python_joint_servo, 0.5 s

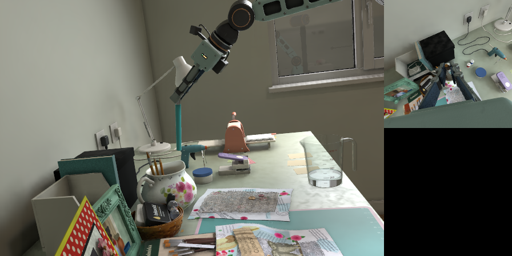R joints -8 28 -15 70 -9 36 17, 777 -74 344, 71 -23 -67, -26 -96 6, 14. Torso joints 218. Camera 583 930 450, 16 -97 -20, -98 -14 -13
arm.servo_j([-0.146, 0.495, -0.257, 1.224, -0.156, 0.630, 0.296])
arm.gripper.move(0.014)
torso.move(0.218)

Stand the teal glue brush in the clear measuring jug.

arm.servo_j([-0.536, 0.383, -0.605, 1.466, -0.488, 0.738, 0.923])
arm.gripper.move(0.000)
